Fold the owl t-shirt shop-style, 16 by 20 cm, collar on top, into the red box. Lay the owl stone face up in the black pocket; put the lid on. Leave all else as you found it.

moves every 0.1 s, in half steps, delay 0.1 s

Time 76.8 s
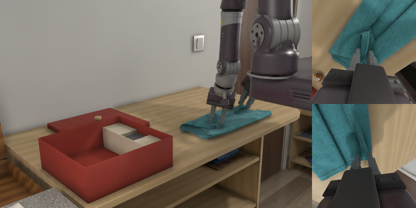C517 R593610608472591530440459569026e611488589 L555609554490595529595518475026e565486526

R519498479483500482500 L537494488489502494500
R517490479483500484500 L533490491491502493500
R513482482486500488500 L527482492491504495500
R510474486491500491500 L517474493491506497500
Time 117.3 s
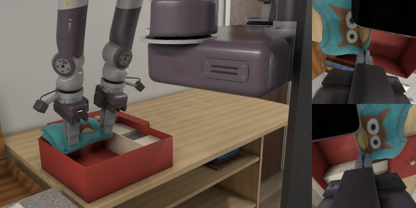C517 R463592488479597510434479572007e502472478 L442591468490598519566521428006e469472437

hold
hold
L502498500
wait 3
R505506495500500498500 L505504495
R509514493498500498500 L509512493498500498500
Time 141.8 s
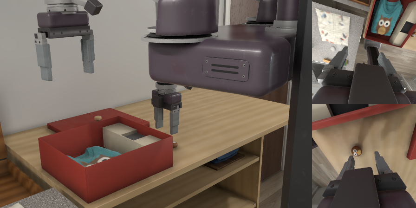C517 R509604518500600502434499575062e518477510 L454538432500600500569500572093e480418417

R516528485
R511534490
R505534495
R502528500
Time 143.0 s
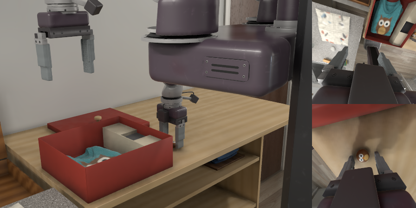C517 R512614515500600501434499575058e521487507 L454538432500600500569500572093e480418417

hold
R502498500500500500496
hold
R502498498500500500496
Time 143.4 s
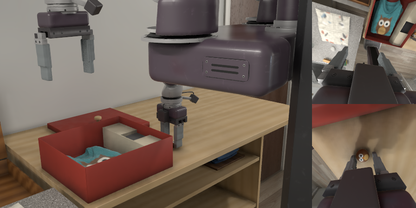C517 R512614515500600501434499575050e521487508 L454538432500600500569500572093e480418417

hold
R502498498500500500496
R502500500
R502500500500500502496
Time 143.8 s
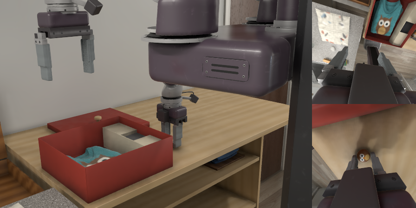C517 R512614515500600501434499575042e520487508 L454538432500600500569500572093e480418417

hold
R502498500500500500496
hold
R502498498500500500496
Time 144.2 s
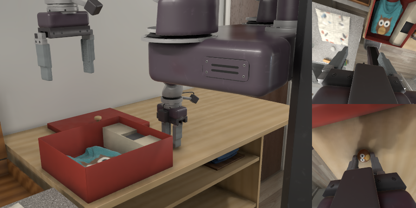C517 R512614515500600501434499575039e521487508 L454538432500600500569500572093e480418417

hold
hold
hold
R502484500
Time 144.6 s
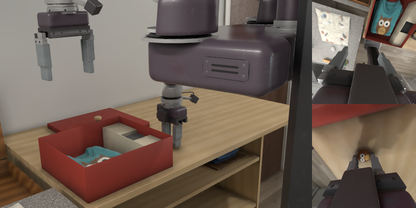C517 R512614515500600501434499575038e521487508 L454538432500600500569500572093e480418417

R502468500
R502450498
R501440496
R497436492
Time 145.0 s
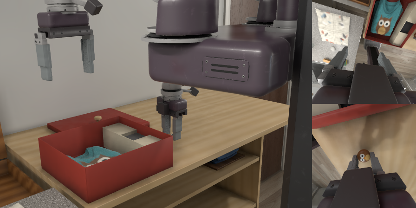C517 R512606515499600501434499575038e521481507 L454538433500600500569500572093e480418417

R492436489
R488438488
R486440486
R479444481
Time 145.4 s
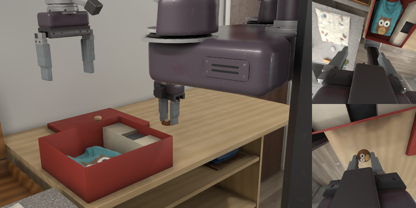C517 R509593513500600502434499575038e519468506 L454538432500600500569500572093e480418417

R472450476
R463464469
R454480464
R450492463
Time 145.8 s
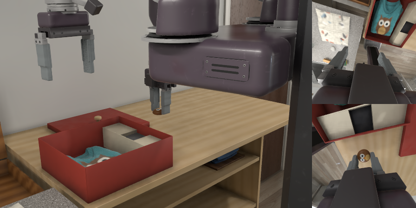C517 R502583508500600501434499575038e513457502 L454538432500600500569501572093e480418417

R450496463
R450498463
R450502463
R457516468
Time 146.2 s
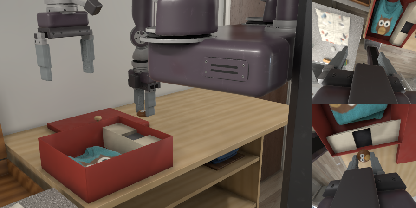C517 R490583500501600502434499575038e504456495 L454538432500600500569500572093e480418417

R466530475
R477532483
R486524490
R495512497
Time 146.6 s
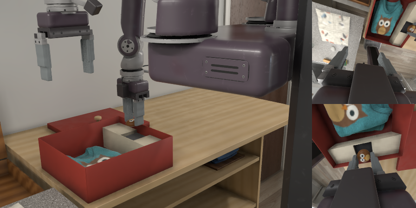C517 R483589496500600501434499575038e499463490 L454538432500600500569500572093e480418417

hold
hold
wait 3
R502498502
hold
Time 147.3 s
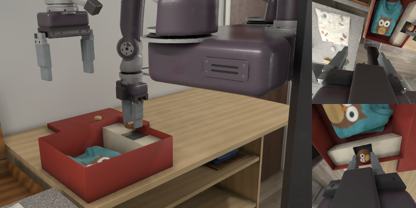C517 R482590495500600501434499575038e499464490 L454538432500600500569500572093e480418417

hold
R502498500
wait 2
R504504501
R504508501
R506514501
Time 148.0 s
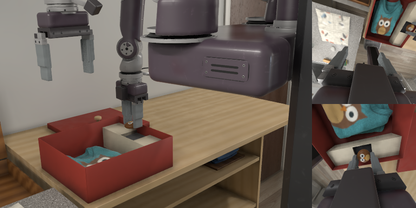C517 R482590496500600501434499575038e499465490 L454538432500600500569500572093e480418417

R506518501
R506520501
R506520501
R506520501
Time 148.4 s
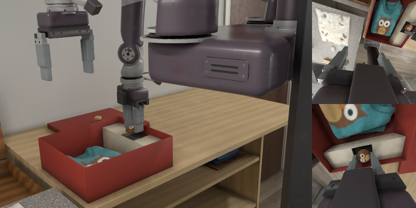C517 R483594496500600501434499575038e498468491 L454538432500600500569500572093e480418417

R502518500
R500514500
R502510500
hold
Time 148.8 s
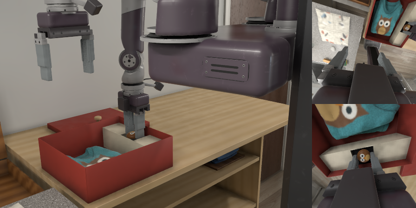C517 R483599496500600501434499575038e497472491 L454538432500600500569500572093e480418417

hold
R502502500500500500510
R502502500500500500505
hold
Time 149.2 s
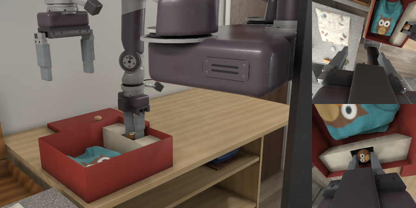C517 R483599496500600501434499575042e497473491 L454538432500600500569500572093e480418417

hold
hold
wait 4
R502494500
R502488500
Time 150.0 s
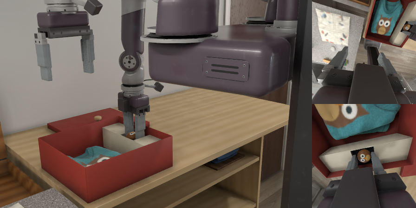C517 R483599496500600501434499575043e497473491 L454538432500600500569500572093e480418417

R502478500
R502470500
R504460499
R504454499
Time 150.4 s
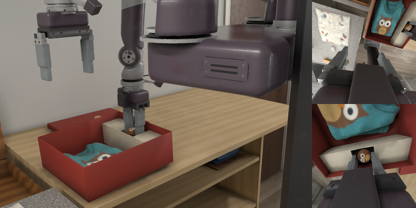C517 R483594496500600501434499575043e498469491 L454538432500600500569500572093e480418417

R504468499
hold
hold
R502498500
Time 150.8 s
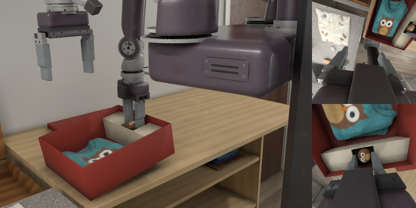C517 R483589496500600501434499575043e499464491 L454538432500600500569500572093e480418417

hold
hold
hold
R501478504500506500503
R499456508500512500506
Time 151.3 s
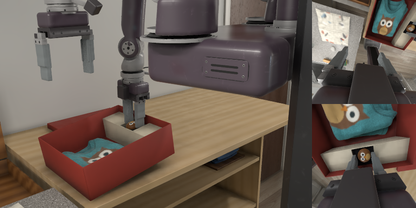C517 R483589496500600501434499575043e499464491 L454538432500600500569500572093e480418417

R494442517501520504500
R494440525501528506506
R493448533499532508500
R494460539498532510507
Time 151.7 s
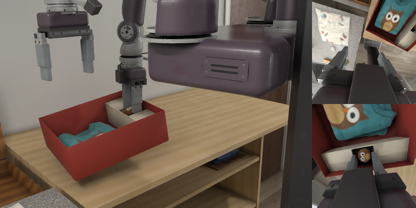C517 R482578501498600502448497586045e503455492 L454538432500600500569500572093e480418417

R492468544498532512500
R490472544500532512508
R490476542500532512500
R492476542500532514509
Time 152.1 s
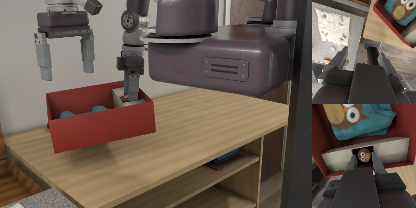C517 R480571510490599503471494596046e508449497 L454538433500600500569500572093e480418417

R494476541500530514500
R494476541500530512500
R492478544498532512500
R492480544498532512500
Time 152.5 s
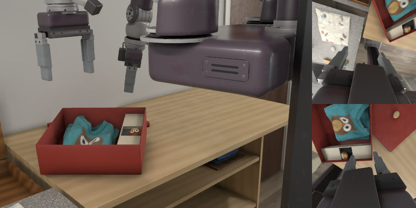C517 R478567519481598506495493600055e513446502 L454538432500600500569500572093e480418417

R492480544500532512500
R492480544500532514503
R492478544500532514500
R494478543500534512503
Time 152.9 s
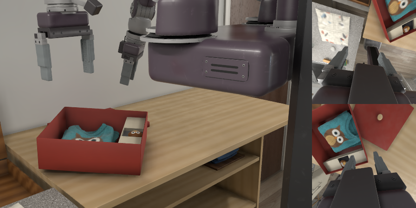C517 R476563529473596511520495598058e517445505 L454538433500600500569500572093e480418417

R495478545500534512500
R492480544500530512500
R495482535500524510500
R497488523501516508500
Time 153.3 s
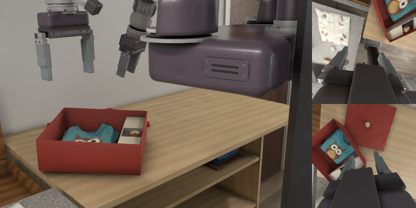C517 R474558539468593517543498590059e521445507 L454538432500600500569500572093e480418417

R500492510501508504500
hold
hold
hold
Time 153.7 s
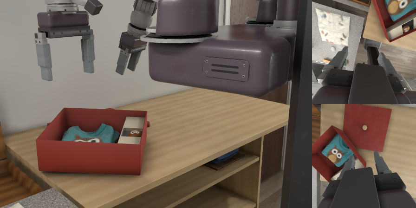C517 R474557541467593519548499588059e522444508 L454538432500600500569500572093e480418417

hold
hold
hold
R504500497
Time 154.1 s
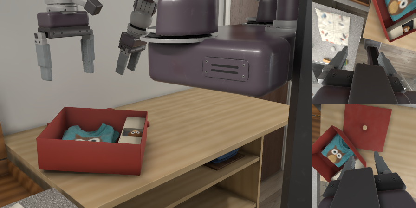C517 R473557541467593519548499588059e522444508 L454538432500600500569500572093e480418417

hold
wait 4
R502498498 L502500500
R502496498e500500500 L502506500e498508500
Re500500500 L502512498e500514500
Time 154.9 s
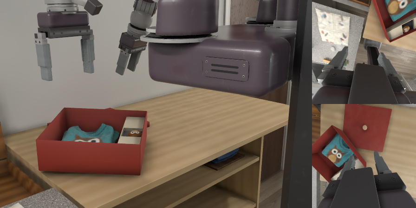C517 R473557541467593519548499588059e522445507 L454538433500600500569500572093e480418417

Re500500500 L502518498e500520498
Re502502500 L502522500e500526500
Re504504497 L502528500e500532500
Re505504495 L502532500e498536500
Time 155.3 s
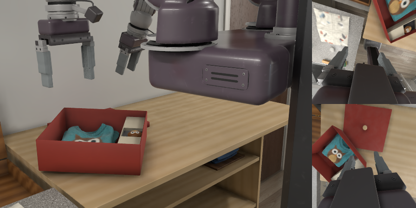C517 R473557541467592519548499588059e522445507 L454542432500600500569500572093e480422417

Re507508495 L504536497e494536503
Re509508493 L504538497e490536503
Re511510492 L502532500e494532503
Re511512492 L502526500e498528500
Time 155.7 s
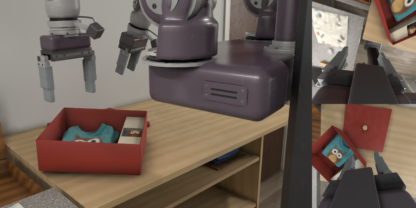C517 R473557541467592519548499588059e524446506 L454550432500600500569500572093e479430417

Re511512492 L502524500e500526498
Re511512492 L502524498e498528500
Re511512492 L502524498e500526498
Re511514492 L502524500e498528500
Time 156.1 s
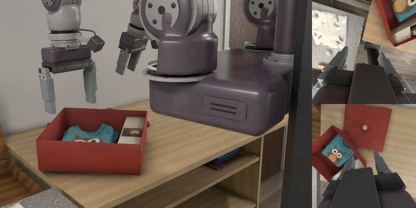C517 R474557541467592519548499588059e527448504 L454556432500600500569500572093e479436417

Re513514490 L502524500e498528500
Re513516490 L502526500e498528500
Re513516490 L504526497e502528498
R504500497e513516490 L504520497e507526495
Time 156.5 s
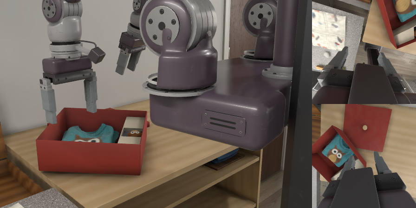C517 R473557541467592519548499588059e529451502 L454562433500600500569500572093e479442418

Re509514495 L502512500e509520495
R502500500
Re498504500 Le498504500
hold
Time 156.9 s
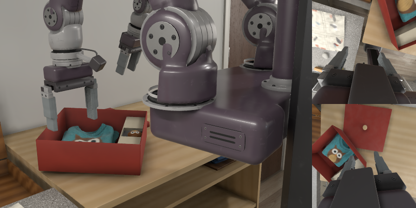C517 R474557541467592519548499588059e532454500 L454565432500600500569500572093e481446417

hold
L502500498
L502500498500500500497
L497500509500502500500
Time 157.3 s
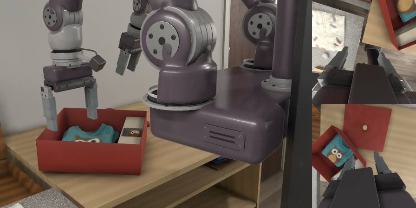C517 R473557541467593519548499588059e531454500 L454565433500600500569500572093e480446417

L489502524500508500494
L480504541500516502500
L472508557502522502494
L467508566502526502500
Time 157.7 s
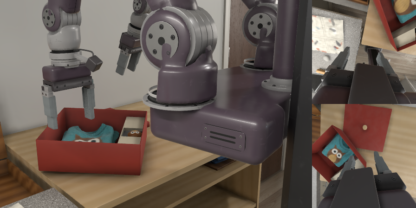C517 R474557541467592519548499588059e531454500 L451566437499600499574501568084e479447420

L465508566503526504494
L467508566503524504500
L465508566503524504494
L466508568502526502500
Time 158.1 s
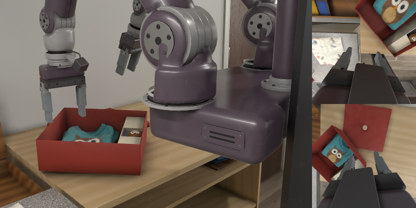C517 R474557541467592519548499588059e531454500 L444568452498600500585501553072e475452428

L466508568502526502494
L466508568503526504500
L465508566503526504494
L465508566503526504500
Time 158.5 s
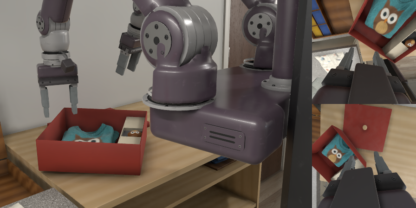C517 R474557541467592519548499588059e531454500 L436570467497600501593502536060e471459436

L466508568503526504493
L466508568503526504500
L465510566500524502493
L465512566502524502500
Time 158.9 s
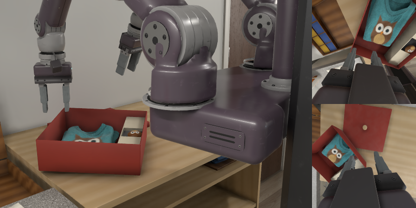C517 R474557541467592519548499588059e531454500 L429572482496600503598504517047e467468443

L467516564503524504500
L472530553503522504500
L479548537502514502500
L487562522502508502500
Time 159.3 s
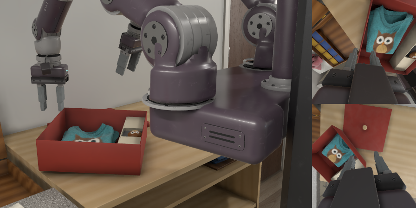C517 R474557541467592519548499588059e532454500 L422576495495600503600505500040e464480450

L493570509
L496564503
L498548498
L500528498
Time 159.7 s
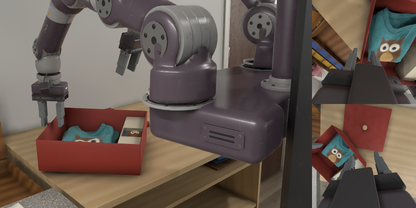C517 R474558541467592519548499588059e532454500 L420590499495600504600505496040e461493454

L502510498
hold
hold
hold
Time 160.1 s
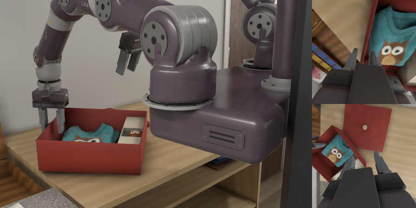C517 R474557541467592519548499588059e532454500 L420594499495600504600505496040e460495455

hold
L498498498500500500495
hold
L500498498500500500495
hold
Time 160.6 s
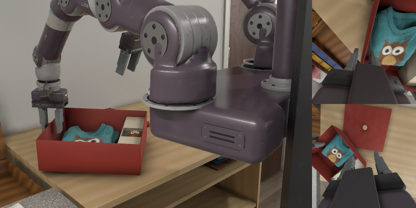C517 R474558541467593519548499588059e532454500 L419594499495600504600506496035e460496455

L502498498500500500495
hold
L502498498500500500495
hold
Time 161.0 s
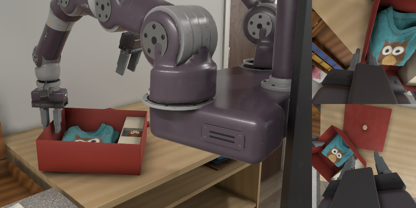C517 R474557541467592519548499588059e532454500 L419594499495600504600505496025e460496455

L502498498500500500495
hold
L502498498500500500495
hold
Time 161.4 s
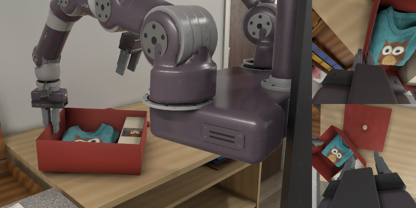C517 R474557541467593519548499588059e532454500 L419594499495600504600505496015e460496455

L502498498500500502497
hold
hold
hold
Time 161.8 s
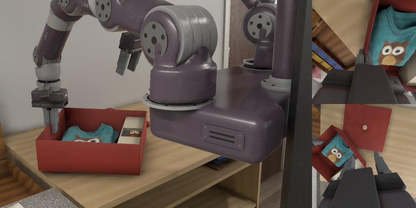C517 R474558541467593519548499588059e532454500 L419594499494600504600506496007e460495455

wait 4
L502498500
hold
hold
L504492497
L506488497501500504500
L506486499501500506500
L506486497501500506500
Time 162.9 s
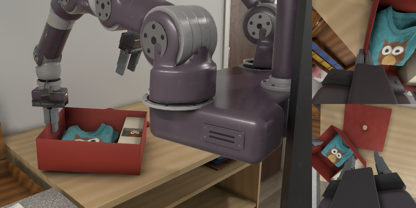C517 R473558541467593519548499588059e532454500 L419593498493600504600507496007e461494455

L504488489501496504500
L502492484502492502500
L500496474500488500500
L501498465500484500500
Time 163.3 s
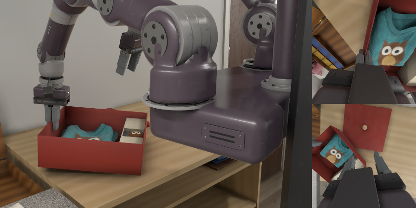C517 R474557541467592519548499588059e532454500 L420591497490599504599510500008e462490454

L502498461500480500500
L502498461500480498500
L504498461500480498500
L506500461498480500500
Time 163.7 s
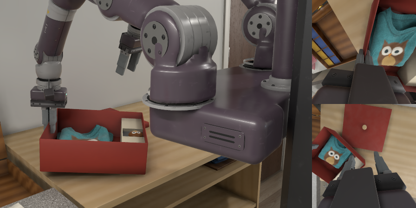C517 R474557541467593519548499588059e532454500 L420591489490599503599510513008e461487451

L508498460498482500500
L510498460500482498500
L512498460500480498500
L512498460500480500500
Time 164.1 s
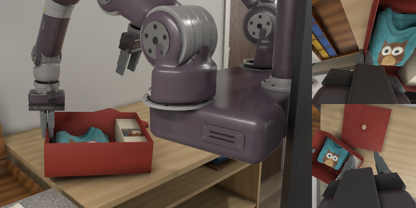C517 R474558541467593519548499588059e532454500 L421592481490599501596509526008e460483448

L516502461498480498500
L518504461498480498500
L520506461500482498500
L523506462499482496500
